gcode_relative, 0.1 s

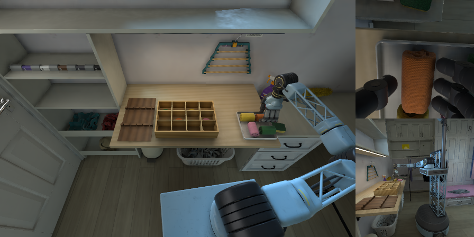R 616 -470 60, 0 0 -100, -99 14 0, 50, tips 0 -36 174, 30 37 178, 0 37 178, -30 37 178. Base. Camera 15 192 885, 62 -9 -78, -14 -99 0

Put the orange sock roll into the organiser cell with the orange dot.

G91 G1 X0.0 Y-0.4 Z11.8 A0.0 B0.0 C0.0 S2.8
M100 (thumb) 0.0 1.5 0.1
M100 (index) 0.0 -1.0 0.0
M100 (middle) 0.0 -1.5 -0.1
M100 (ring) 0.0 -1.5 -0.1
